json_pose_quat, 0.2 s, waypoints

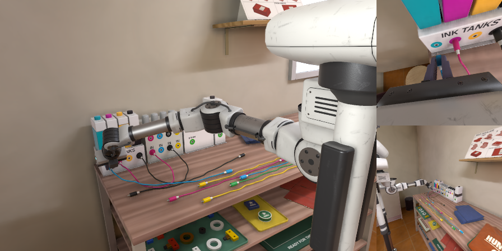R 953 329 59, 67 -1 -74, -1 -100 1, 13. Base. Camera -80 507 532, 84 -45 -31, -49 -87 -6
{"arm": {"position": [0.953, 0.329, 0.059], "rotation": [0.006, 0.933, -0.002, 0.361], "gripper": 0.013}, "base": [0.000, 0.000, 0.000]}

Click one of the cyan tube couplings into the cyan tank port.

{"arm": {"position": [0.958, 0.329, 0.058], "rotation": [0.004, 0.932, 0.000, 0.362], "gripper": 0.000}, "base": [0.001, 0.000, -0.001]}
